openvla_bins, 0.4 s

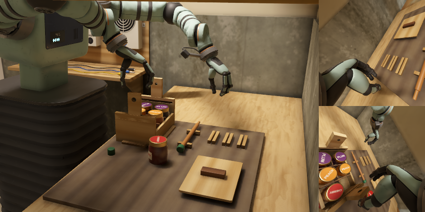R -69 -65 1002, -1 98 17, 100 2 -5, 59, tips 12 4 104, 20 75 105, 5 75 105. L 198 -49 1131, 0 94 33, -76 -21 61, 18, tips 12 -23 105, 20 -54 106, 6 -54 105. Base. Camera 1272, 0 -94 -33

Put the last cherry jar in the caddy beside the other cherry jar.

163 164 71 125 112 121 184 128 128 128 128 128 128 128 128 128 128 128 127 128 128 128 58 128 128 128 128 128 128 128 128 128 128 128 128
